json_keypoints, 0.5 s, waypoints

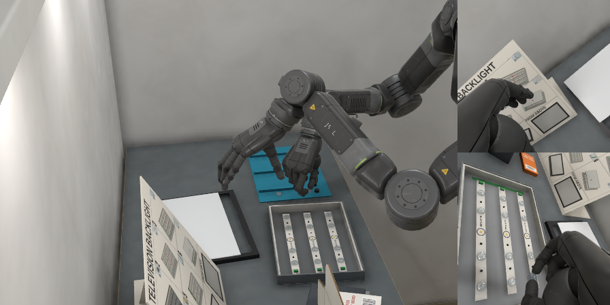R 401 -150 876, -2 -3 -100, 62 78 -4, 3, tips 18 34 106, 18 59 108, 7 45 63, -10 42 56, -22 42 51. L 554 64 1053, 0 0 -100, -100 0 0, 96, tips 15 12 123, 21 -106 124, 4 -106 125, -13 -107 122, -28 -104 102. Base. Camera 685 1439 1827, -5 -89 -46, -99 9 -5
{"right": {"points": [403.6, -146.6, 995.7, 394.2, -159.3, 876.2, 408.3, -141.5, 875.3], "thumb": [18.1, 34.1, 106.1], "index": [18.3, 58.6, 107.7], "middle": [6.6, 44.8, 63.3], "ring": [-9.6, 42.0, 55.9], "little": [-22.1, 41.9, 50.5]}, "left": {"points": [553.9, 63.3, 1173.0, 495.7, 63.6, 1053.1, 611.7, 63.6, 1052.9], "thumb": [15.1, 12.0, 123.1], "index": [21.1, -105.6, 124.2], "middle": [4.0, -106.2, 125.3], "ring": [-12.5, -106.9, 121.5], "little": [-28.1, -104.4, 102.2]}, "base": [0.0, 0.0, 0.000]}

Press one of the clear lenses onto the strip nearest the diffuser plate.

{"right": {"points": [458.1, -54.3, 979.1, 456.7, -68.2, 859.5, 459.1, -48.4, 858.9], "thumb": [18.1, 40.0, 103.2], "index": [19.2, 52.7, 104.7], "middle": [6.6, 44.9, 63.2], "ring": [-9.8, 41.3, 56.4], "little": [-21.8, 41.9, 50.4]}, "left": {"points": [554.0, 64.1, 1172.9, 495.7, 64.2, 1053.1, 611.7, 64.2, 1052.8]}}
